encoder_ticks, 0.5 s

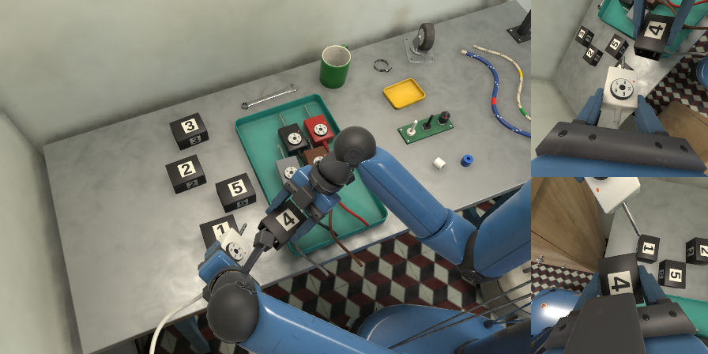R joints 54 -6 127 34 -99 -64, 386 -430 159, 62 10 -78, 33 -93 14, 65. L joints -44 60 37 29 -76 67, 528 -370 235, -8 -58 -81, -44 75 -50, 54. Torso joints 703. Camera 555 -101 1033, -17 -44 -88, -93 37 0
2668,1979,3494,2440,918,1318,65,1543,2725,2474,2381,1188,2810,54,703

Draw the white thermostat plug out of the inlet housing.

2537,1990,3420,2297,1010,1571,55,1534,2730,2469,2345,1217,2814,45,703
